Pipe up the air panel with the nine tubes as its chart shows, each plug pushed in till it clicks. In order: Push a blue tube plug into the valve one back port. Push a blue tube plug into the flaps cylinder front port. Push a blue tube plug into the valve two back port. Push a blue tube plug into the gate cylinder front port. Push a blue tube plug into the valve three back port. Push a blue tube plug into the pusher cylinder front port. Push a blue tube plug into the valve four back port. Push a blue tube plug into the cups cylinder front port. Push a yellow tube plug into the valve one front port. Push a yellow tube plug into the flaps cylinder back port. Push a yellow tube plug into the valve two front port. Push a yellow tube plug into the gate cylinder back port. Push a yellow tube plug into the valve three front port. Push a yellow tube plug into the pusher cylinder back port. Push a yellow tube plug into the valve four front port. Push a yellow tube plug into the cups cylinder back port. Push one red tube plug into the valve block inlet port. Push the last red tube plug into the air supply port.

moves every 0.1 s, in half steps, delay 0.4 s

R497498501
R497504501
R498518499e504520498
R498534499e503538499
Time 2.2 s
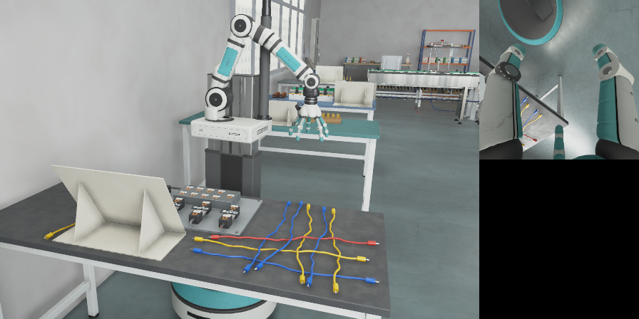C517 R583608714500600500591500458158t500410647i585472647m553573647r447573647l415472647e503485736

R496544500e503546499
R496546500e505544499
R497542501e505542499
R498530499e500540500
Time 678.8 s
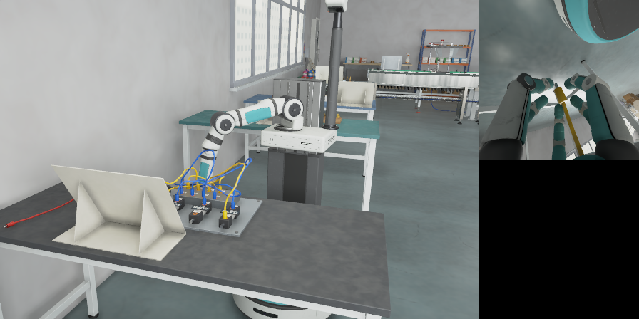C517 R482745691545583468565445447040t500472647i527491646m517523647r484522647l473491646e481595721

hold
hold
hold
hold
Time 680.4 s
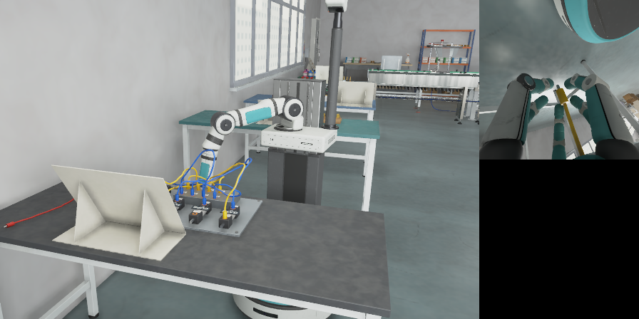C517 R483745691545583468565445447040t500472647i527491646m517523647r484522647l473491646e481595720

Rt500506500i496502500m497496500r503496500l504501500
hold
Rt500506500i496501500m497496500r503496500l504501500
Rt500506500i496501500m497496500r503496500l504501500
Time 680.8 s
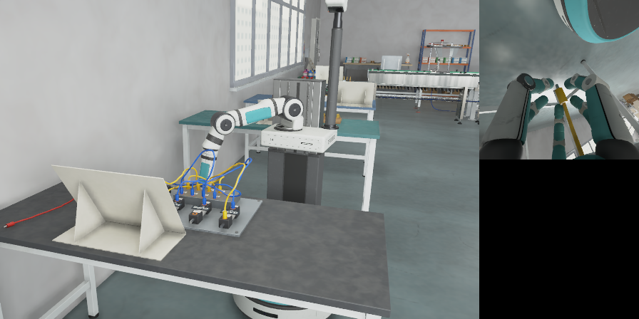C517 R483745691545583468565445447040t500472647i527491646m517523647r484522647l473491646e481595720

Rt500506500i496501500m497496500r503496500l504501500
Rt500506500i496501500m497496500r503496500l504502500
Rt500506500i495501500m497496500r503496500l504502500
Rt500506500i495501500m497496500r503496500l504502500
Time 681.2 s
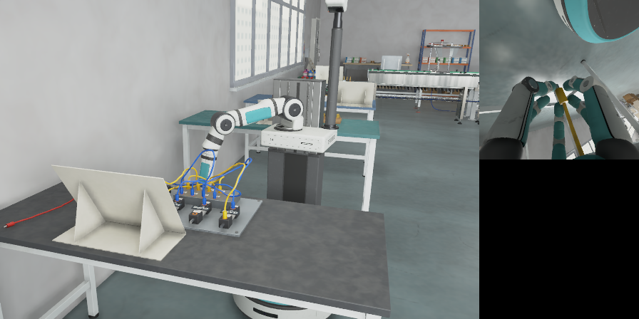C517 R483745691545583468565445447028t500479647i523493646m514519647r487518647l477492646e481595720

Rt500501499i495502500m499499499r504495499l504501500
Ri495502500r501499499l505501500
Ri495502500l505501500
Ri495502500l505502500
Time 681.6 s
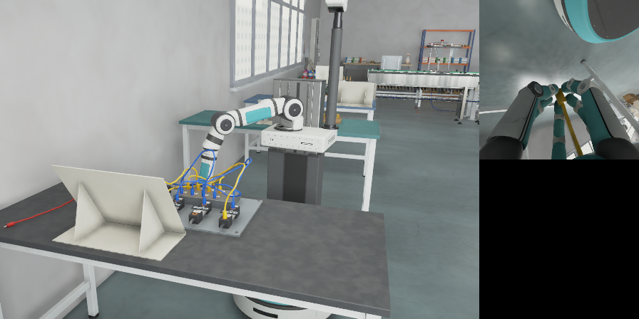C517 R483745691545583468565445447017t500486648i517494647m511515648r490514647l482494646e481595720

Ri500500499l505502500
Rt500502499i496501498m498497499r503497498l503501498
Rt500511494i483506489m490486491r511485490l516505489
Rt500518489i474509481m485479483r516478482l524508481
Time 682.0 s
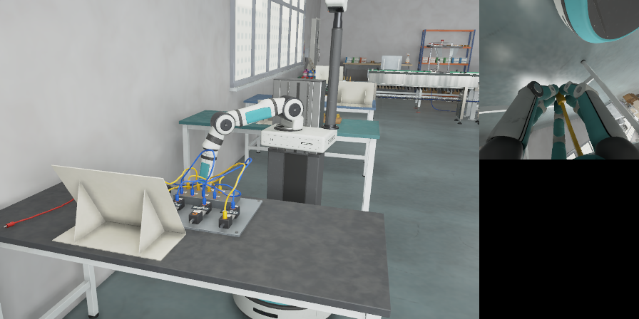C517 R483745691545583468565445447017t500486647i513496648m511515647r490514647l487496647e481595720

Rt500516490m485481484r515480483
Rm486482485r515481484l523507483
Rt500514491l522507484
Rm486483486
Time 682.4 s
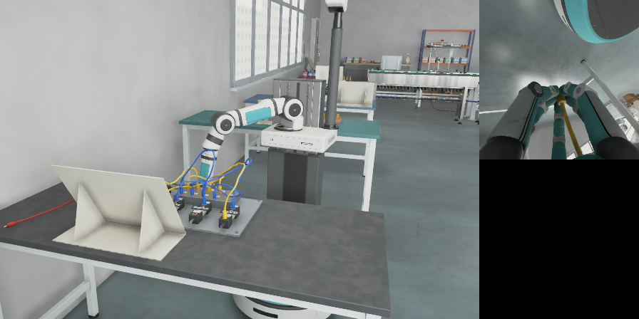C517 R483745691545583468565445447011t500489645i512496646m509512646r491511646l489496646e481595720

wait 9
R506472517
R513444538
R516418556503504499500
R522400566504506498500t500516489i472509479m484481483r517479482l525507481
R519386567505508499500t500519487i470510475m482478480r518477478l528508478
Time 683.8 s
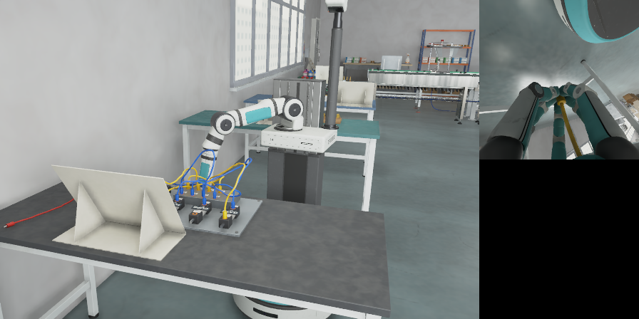C517 R484743692545583468565445447011t500489645i511496646m509512645r491511646l489497646e481593721

R514378559506508501500t500521485i467511472m481476477r520474475l530509475
R501372542506506506500
R492368525508506510500
R485366514512512512500
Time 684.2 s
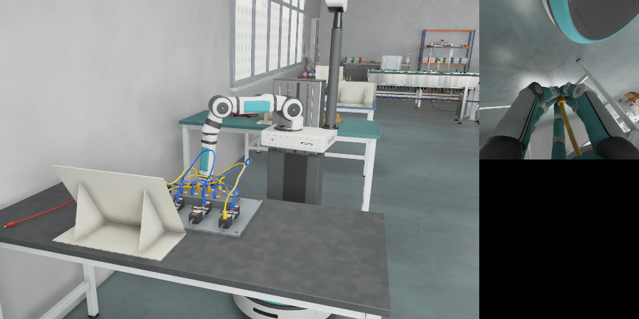C517 R487723705544584468562446443010t500489645i511496646m509512645r491511646l489496646e478570730

R480366507512518512500
R478366506512520512500
R478366506513522510500
R476368505513526510500
